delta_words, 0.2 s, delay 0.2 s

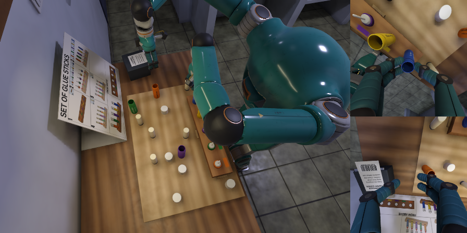R -116 618 619, 0 100 -1, 39 -1 -92, 36, tips 0 -27 145, 12 26 146, -12 26 147. L 84 658 496, 1 100 -1, -78 2 63, 18, tips 0 18 145, 12 -17 146, -12 -17 146. Base. Camera 780, -1 87 49, 100 1 0

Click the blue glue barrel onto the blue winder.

R right 16 down 47 near 68 tipaway 0t500500500i500500500m500500500 L up 3 tipaway 0 open 9t500506500i500495500m500495500
